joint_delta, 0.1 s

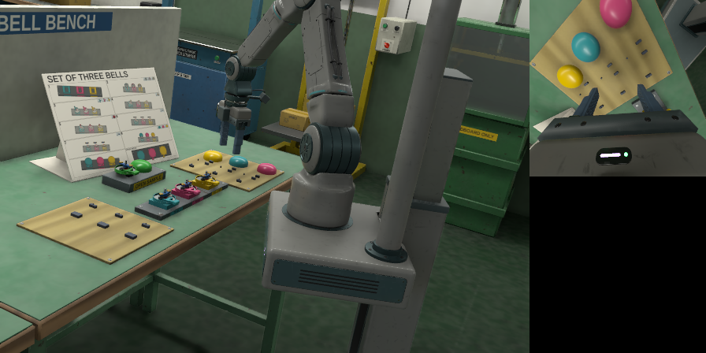R joints 71 27 15 113 -10 41 -83, 298 -391 83, 0 1 -100, -54 84 1, 71. Torso joints 483. Base. Camera 225 1330 595, -2 -95 -32, -99 -3 15

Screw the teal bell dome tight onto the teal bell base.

R571549541427454531279500 B500500500
